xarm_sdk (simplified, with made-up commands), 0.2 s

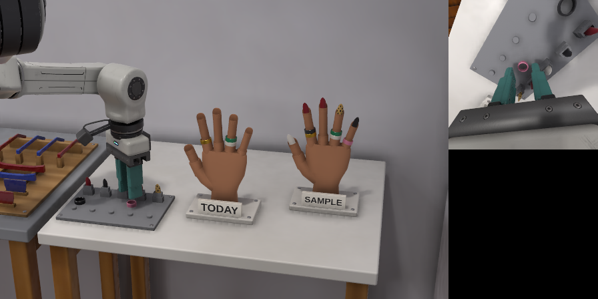R 855 82 39, 0 0 -100, 59 81 0, 30. Base. Camera -385 -508 711, 88 27 -39, 30 -95 0
arm.set_servo_cartesian([855.5, 82.4, 39.0, -179.8, 0.2, 144.0])
arm.set_gripper_position(274)
base.move(0.0, 0.0, 0.0)

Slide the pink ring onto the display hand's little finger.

arm.set_servo_cartesian([855.6, 82.4, 29.1, -179.8, 0.2, 144.0])
base.move(0.1, 0.0, 0.0)
